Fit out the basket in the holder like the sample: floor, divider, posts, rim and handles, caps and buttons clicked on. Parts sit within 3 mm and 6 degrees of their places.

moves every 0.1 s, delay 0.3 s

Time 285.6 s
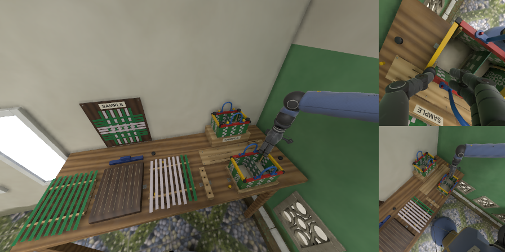C540 R619662377500600501425500434034t500470677i515527678m485527678e676539294

R499502499e498500503
R498501499
R497501498
R497501497
R498500496
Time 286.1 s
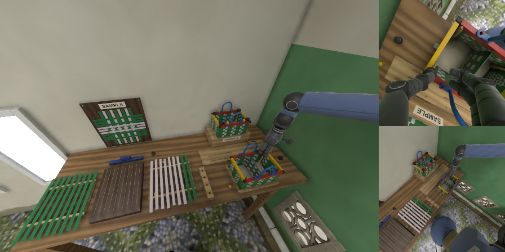C540 R619663377500600501425500434032t500472676i515527678m485527678e676539294

R498500496
hold
R499499498t500499501
R499497499
R499496499
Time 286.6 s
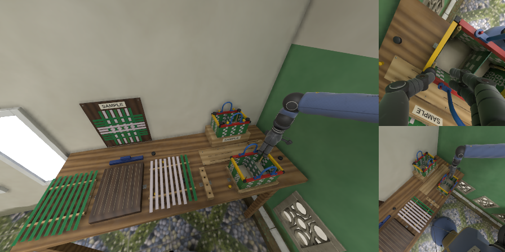C540 R618663377500600501425501434031t500472676i515527678m485527678e676539294

R499494498
R499494498
hold
hold
hold
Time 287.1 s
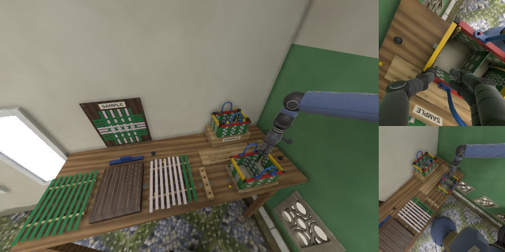C540 R618662376500600501425500434033t500471677i515527678m485527678e676538293

hold
hold
hold
hold
R498498499t500499500i500502500m500502500
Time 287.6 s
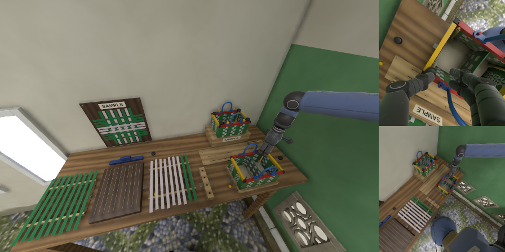C540 R618662376500600500425500434033t500471677i515527678m485527678e676538293

R499495499
R500485499500501500500
R502475500500503500500
R510474503500504500500
R520481507500505500500e502496494
R532498510499507500500e503500494
